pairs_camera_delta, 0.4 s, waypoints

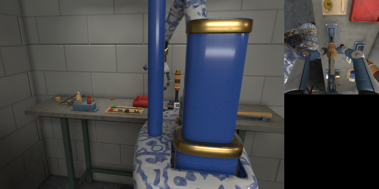R 107 -39 1080, 1 95 30, 65 -23 72, 26, tips 0 -21 146, 19 11 146, -18 10 146. Base. Camera 431, -1 -96 -28

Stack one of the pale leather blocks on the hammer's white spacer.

position x=+0 y=+4 z=+1 rotation rx=+0.0 ry=+0.3 rz=+0.0 grip=-14 thumb thumb_x=+0 thumb_y=+5 thumb_z=-2 index index_x=-6 index_y=-4 index_z=-2 middle middle_x=+6 middle_y=-3 middle_z=-2
